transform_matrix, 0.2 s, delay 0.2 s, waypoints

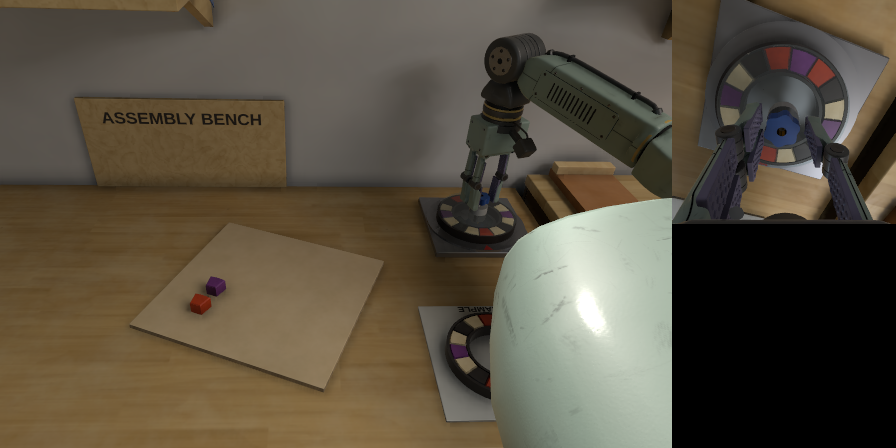R 817 -53 76, 0 1 -100, 32 -95 -1, 39. Base. Camera 44 261 543, 82 -5 -57, -4 -100 3
matrix: 0.949 0.316 0.001 0.817 0.316 -0.949 0.006 -0.053 0.003 -0.005 -1.000 0.076; gripper: 0.039
base: 0.000 0.000 0.000

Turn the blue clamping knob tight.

matrix: 0.270 0.963 -0.001 0.817 0.963 -0.270 0.002 -0.052 0.001 -0.001 -1.000 0.076
base: 0.000 -0.001 0.000
